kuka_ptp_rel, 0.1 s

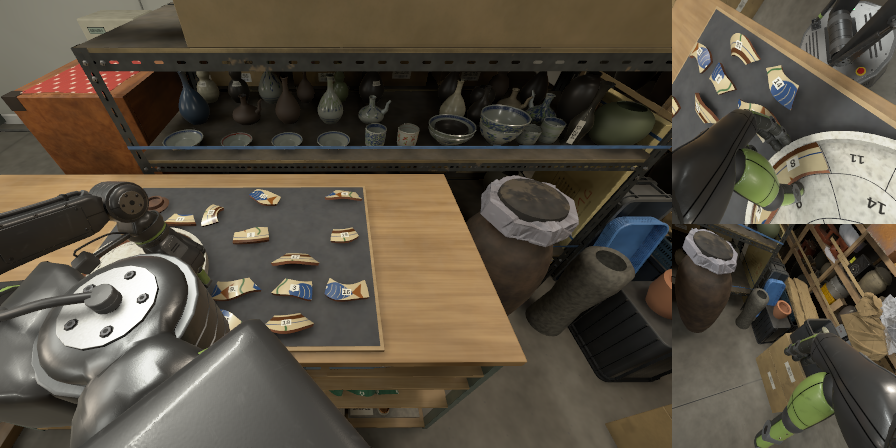R joints 46 93 -4 129 95 -92 39, 331 -353 363, 0 0 -100, 100 0 0, 96, tips 15 -12 123, 21 106 124, 4 106 125, -13 107 122, -28 104 102. L joints 92 138 -110 116 95 -69 -85, 76 537 58, -16 34 -92, -49 79 38, 49, tips 15 -15 124, 24 -79 125, 6 -79 126, -10 -40 63, -22 -40 58. Torso joints 421. Base. Head 46 46. Camera 75 58 592, 49 50 -72, 71 -70 0

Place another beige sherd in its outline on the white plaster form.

L: PTP_REL {A1 -0.28, A2 0.11, A3 0.64, A4 0.61, A5 0.18, A6 -0.29, A7 0.49}
L: GRIP(49.8)
L: SET_ring({ring_x 0.1, ring_y 0.5, ring_z 1.3})
